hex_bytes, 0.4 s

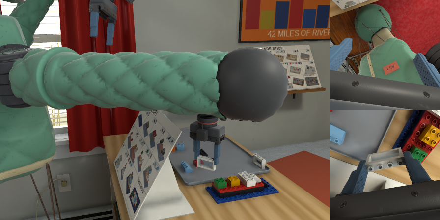R 136 432 937, 0 100 0, 81 0 -58, 63. L -205 25 993, -9 97 -24, -21 -26 -94, 110. Base. Camera 1336, 0 27 96, 100 2 0

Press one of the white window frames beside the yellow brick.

7C4AF88047FF7F822D8538037FD800800800800000800800800
